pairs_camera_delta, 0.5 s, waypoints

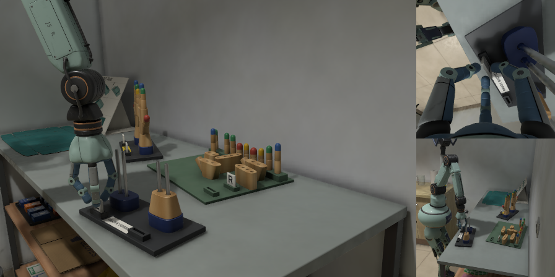R -255 135 850, 4 98 22, 98 1 -20, 22, tips 0 -19 146, 17 10 146, -16 9 147. Base. Camera 372, -3 -97 -22

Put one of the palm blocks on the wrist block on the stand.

position x=-5 y=-136 z=-31 grip=+30 thumb thumb_x=+0 thumb_y=-15 thumb_z=+0 index index_x=+13 index_y=+7 index_z=+0 middle middle_x=-14 middle_y=+8 middle_z=+0 | base forward=+0 left=+0 turn_left=+0.0
